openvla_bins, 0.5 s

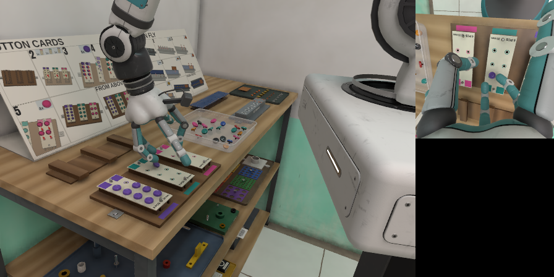R -102 24 714, 25 85 47, -94 34 -11, 49, tips 0 -32 147, 113 -37 129, 19 26 147, -19 26 147, -113 -36 129. Base. Camera 393, 8 -91 -41

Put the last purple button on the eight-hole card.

131 132 125 124 177 150 79 128 128 128 128 128 128 128 128 128 128 128 128 128 128 128 128 128 128
